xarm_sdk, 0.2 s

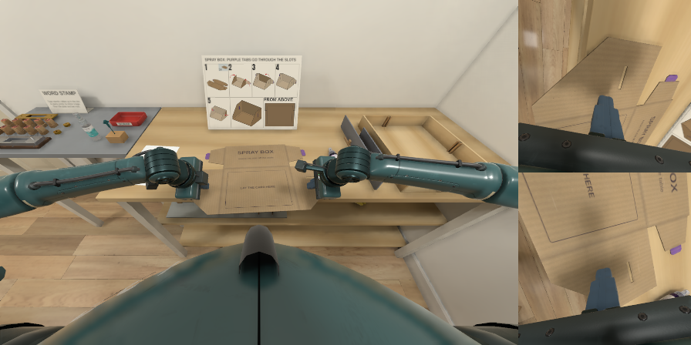R 447 -169 816, 41 13 -90, 91 1 42, 0. L 448 176 814, 43 -12 -90, 90 1 43, 0. Base. Head 0 49. Camera 108 0 1265, 66 0 -75, 0 -100 0
right.set_servo_cartesian([447.0, -168.9, 816.0, 155.1, -6.5, 93.5])
right.set_gripper_position(0)
left.set_servo_cartesian([447.9, 176.2, 814.3, 154.3, 6.7, 87.3])
left.set_gripper_position(0)
base.move(0.0, 0.0, 0.0)
head.move(0.0, 48.6)

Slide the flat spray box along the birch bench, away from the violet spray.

right.set_servo_cartesian([455.1, -169.0, 818.0, 155.6, -6.5, 93.9])
left.set_servo_cartesian([451.0, 176.2, 816.4, 154.8, 6.7, 87.9])
left.set_gripper_position(1)
base.move(0.1, 0.0, 0.0)
head.move(0.0, 48.5)
